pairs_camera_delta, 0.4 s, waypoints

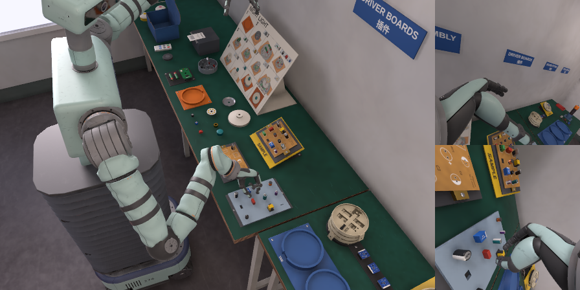R 119 159 1171, 28 89 36, 90 -38 23, 8, tips 13 25 104, 13 54 105, 6 37 62. L 74 -412 1083, 19 95 -23, -98 16 -14, 81, tips 13 10 103, 18 -89 104, 3 -89 105. Base. Camera 1056, -1 -65 -76

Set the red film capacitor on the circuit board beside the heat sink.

R: position x=+1 y=+9 z=+2 rotation rx=-1.6 ry=+1.6 rz=+1.8 grip=-1 thumb thumb_x=+0 thumb_y=+0 thumb_z=+0 index index_x=+0 index_y=+0 index_z=+0 middle middle_x=+0 middle_y=+0 middle_z=+0 | L: position x=+0 y=+0 z=+0 | base forward=+0 left=+0 turn_left=+0.0
